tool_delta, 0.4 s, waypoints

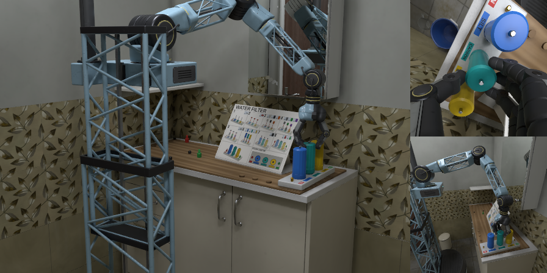R 449 464 2062, -3 100 -1, -98 -3 18, 49, tips 0 -33 176, 30 25 176, 0 39 179, -30 24 176. Base. Camera 1493, 0 20 98, 100 0 0

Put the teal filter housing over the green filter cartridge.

R500502492501499487504t500497500i500502500m500501500r500501500 B500500500
